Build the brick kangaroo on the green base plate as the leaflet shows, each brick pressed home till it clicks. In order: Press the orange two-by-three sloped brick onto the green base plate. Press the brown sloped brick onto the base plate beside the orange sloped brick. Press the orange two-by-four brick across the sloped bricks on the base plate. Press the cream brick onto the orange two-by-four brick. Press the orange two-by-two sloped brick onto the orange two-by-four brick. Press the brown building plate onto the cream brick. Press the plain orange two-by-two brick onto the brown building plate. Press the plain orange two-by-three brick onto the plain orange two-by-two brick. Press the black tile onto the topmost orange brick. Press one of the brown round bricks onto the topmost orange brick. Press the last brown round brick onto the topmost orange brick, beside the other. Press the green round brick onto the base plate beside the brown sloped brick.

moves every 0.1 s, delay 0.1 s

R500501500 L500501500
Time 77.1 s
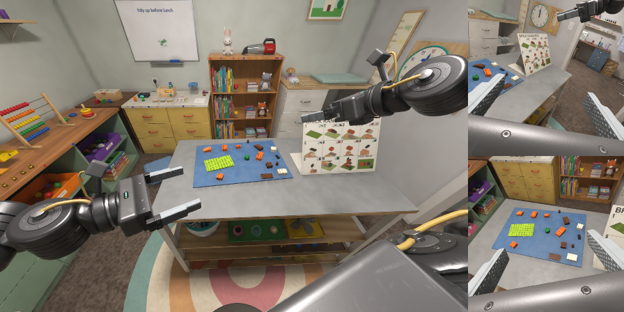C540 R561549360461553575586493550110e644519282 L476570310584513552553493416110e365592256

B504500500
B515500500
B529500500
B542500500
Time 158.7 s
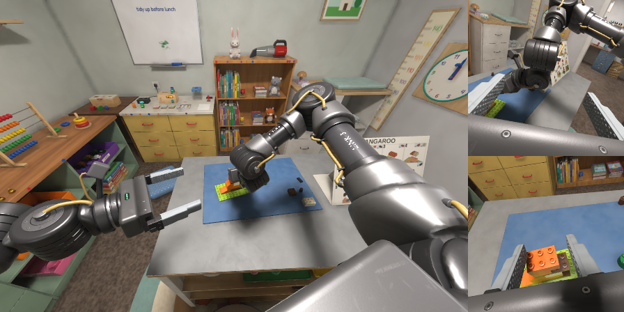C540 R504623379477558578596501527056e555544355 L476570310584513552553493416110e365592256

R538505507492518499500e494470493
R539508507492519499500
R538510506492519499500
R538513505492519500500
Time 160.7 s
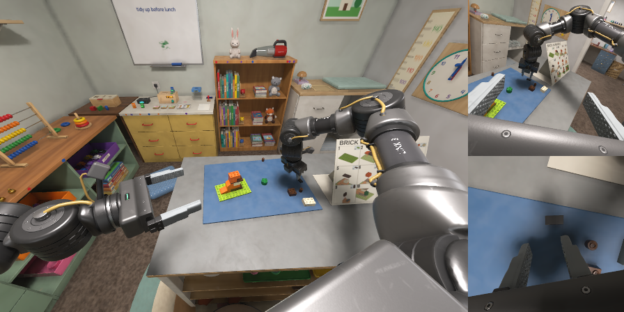C540 R578646390532593519551500414042e595546349 L476571310584513552553493416110e365592256

R523509503498512505500
R514506502499508503500
R506503501
hold
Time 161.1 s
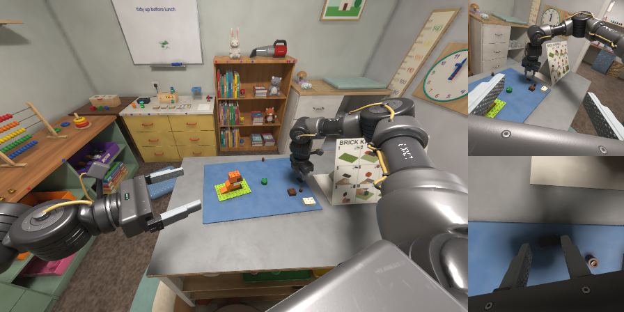C540 R586648391529595512537500407042e601550346 L476571310584513552553493416110e365592256

R500501500500500500500
hold
hold
R501504500
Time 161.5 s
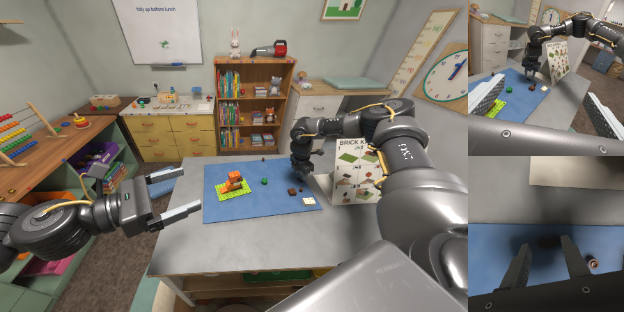C540 R587648391529595512537500407042e601551346 L476571310584513552553493416110e365592256

R502509500
R503515500
R503519500e502515500
R502516499
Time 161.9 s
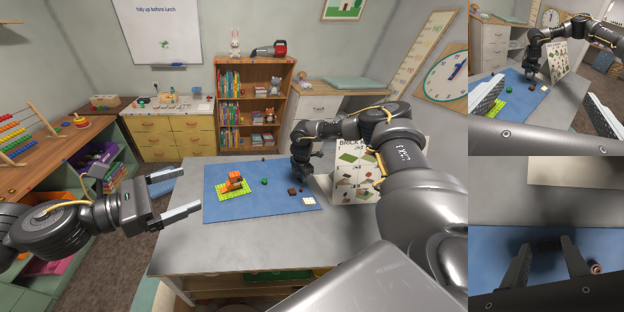C540 R588652391529595511537500407042e601553346 L476571310584513552553493416110e365592256

R501511499
hold
hold
R499501500500500500478
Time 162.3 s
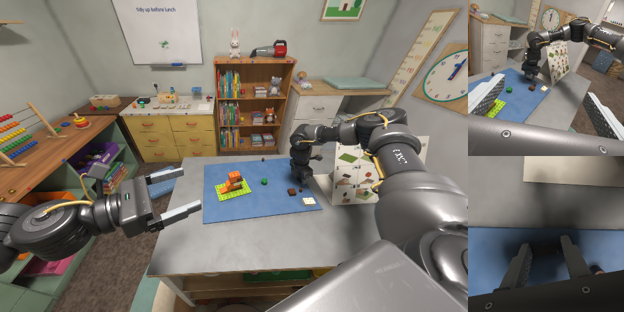C540 R588656391529595512537500407042e601557346 L476571310584513552553493416110e365592256

hold
hold
hold
hold
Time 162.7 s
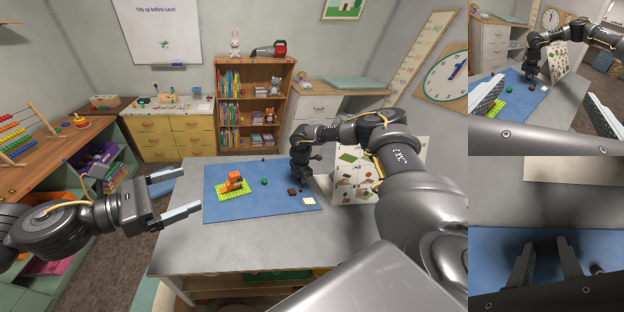C540 R588656391529595511537500407031e601557346 L476571310584513552553493416110e365592256

hold
R498496500
R494488499
R483480498
R470477495500501500500
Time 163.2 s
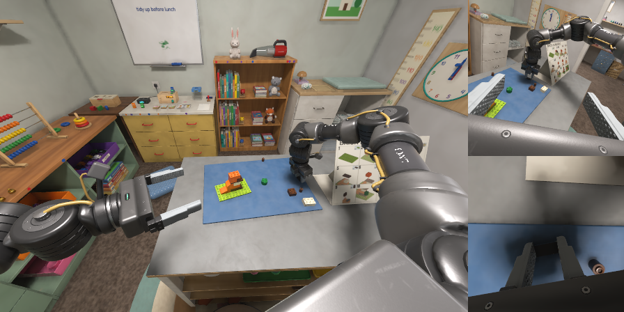C540 R586653391529595512537500407031e601556346 L476571310584513552553493416110e365592256

R457476493
R449477492e468480512
R446478492e459475513
R446479491e456473511
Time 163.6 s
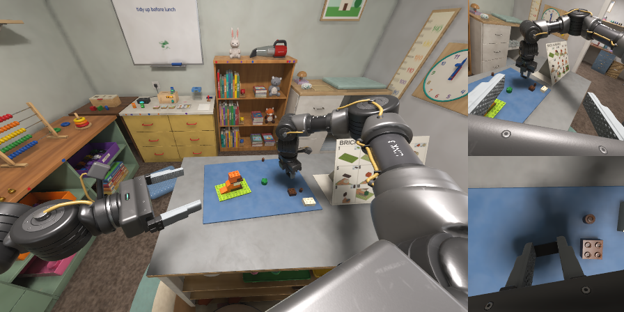C540 R568642388529595512536501407031e593550349 L476571310584513552553493416110e365592256

R446479491499501500500e455472508
R447478491e452470505
R446478492e452472502
R445478492e449473499
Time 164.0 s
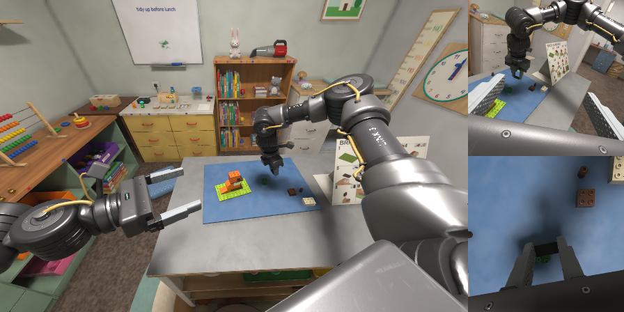C540 R546633384529595511535500406031e574539353 L476571310584513552553493416110e365592256

R445480492e451476496
R446483491500501500500
R447489491e452488493
R448495492e450491491
